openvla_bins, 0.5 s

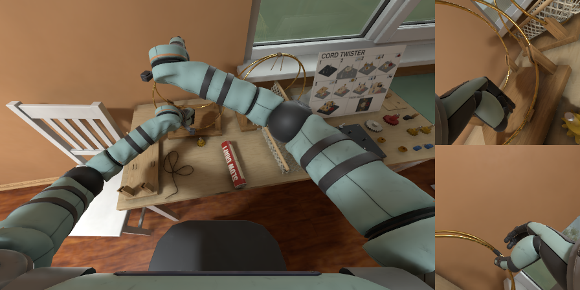R -117 -278 500, 0 -6 100, -2 -100 -6, 30, tips 13 20 104, 18 65 103, 4 60 105. L -115 -103 699, 5 38 92, -29 89 -35, 0, tips 18 -37 68, 15 -40 104, 5 -37 63. Base. Head 0 50. Camera 1357, 0 -54 -84

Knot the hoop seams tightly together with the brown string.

155 139 75 128 128 128 84 128 128 128 128 125 129 128 127 128 113 173 58 128 128 128 0 128 128 128 128 128 128 128 128 128 128 128 128 128 128
